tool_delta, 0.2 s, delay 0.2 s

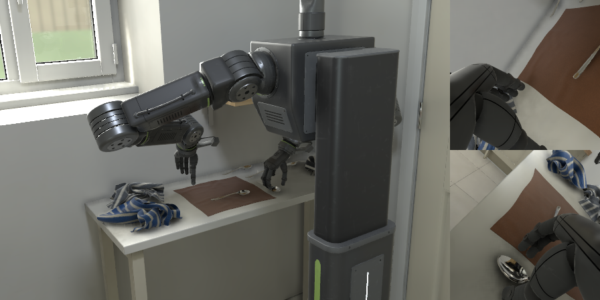R 157 593 1560, 0 100 0, -88 0 -47, 44, tips 12 11 105, 20 68 105, 5 68 105, -8 34 56, -18 33 50. L -119 497 1398, 0 100 1, 18 1 -98, 81, tips 13 10 103, 18 -89 104, 3 -90 105, -11 -90 102, -24 -88 86. Base. Camera 1420, -1 29 96, 100 3 0

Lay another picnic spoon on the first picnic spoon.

R500501513500500500501t500501500i500499500m500499500l500500500 L500500500 B500500500
